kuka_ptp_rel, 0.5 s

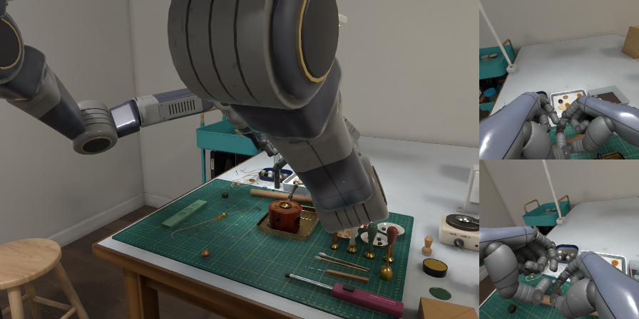R joints 7 51 -32 45 68 -49 7, 682 10 109, -10 73 -67, 99 14 0, 3, tips 14 35 124, 16 61 125, 7 45 63, -10 44 56, -22 42 51. L joints 15 59 -59 62 40 -53 55, 684 11 138, 7 -50 -86, -99 -14 0, 6, tips 18 -32 106, 18 -63 108, 7 -43 74, -10 -40 66, -21 -39 60. Torso joints 535. Camera -166 -333 401, 84 46 -29, 48 -88 0

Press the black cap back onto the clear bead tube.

R: PTP_REL {A1 -0.02, A2 0.00, A3 -0.02, A4 0.04, A5 -0.05, A6 0.01, A7 0.07}
R: GRIP(0.0)
L: PTP_REL {A1 3.89, A2 -1.14, A3 0.40, A4 2.97, A5 1.23, A6 -1.28, A7 -2.73}
L: GRIP(18.3)
L: SET_thumb({thumb_x -1.2, thumb_y 8.4, thumb_z 1.0})
L: SET_index({index_x -1.0, index_y -7.1, index_z 0.1})
